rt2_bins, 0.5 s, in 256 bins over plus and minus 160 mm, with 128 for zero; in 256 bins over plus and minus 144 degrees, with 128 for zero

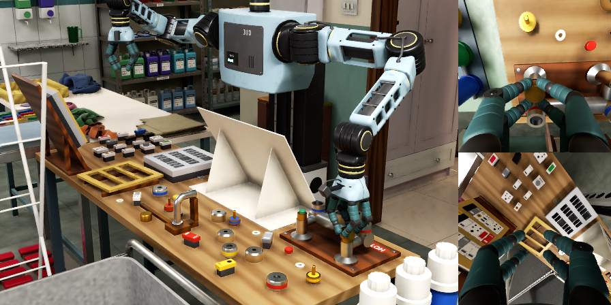R 320 -399 356, 0 0 -100, -71 71 0, 27, tips 19 -22 131, 19 22 131, -19 22 131, -19 -22 131. L 241 575 94, 0 1 -100, -5 -100 -1, 4, tips 20 9 129, 19 -10 129, -19 -10 130, -19 12 130. Base. Camera 1190 1426 684, -55 -77 -31, -81 58 -1

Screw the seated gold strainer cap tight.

0 128 129 128 128 128 128 193 128 128 128 128 128 128 128 128 128 128 128 128 128 129 128 128 128 107 255 128 128 128 128 128 128 128 128 128 128 128 128 128 128 128
